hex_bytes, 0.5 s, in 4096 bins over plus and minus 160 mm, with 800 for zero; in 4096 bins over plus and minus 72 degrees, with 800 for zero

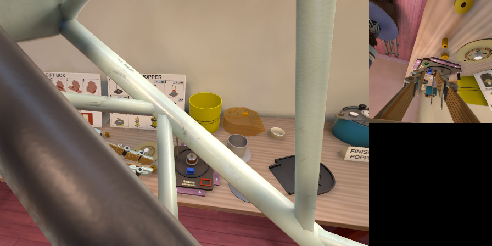R -149 455 351, 81 57 12, -14 0 99, 34. Base. Camera 545, -2 62 78, 100 3 0

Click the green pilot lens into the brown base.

9A083B5BBA429419F5CEE800800800
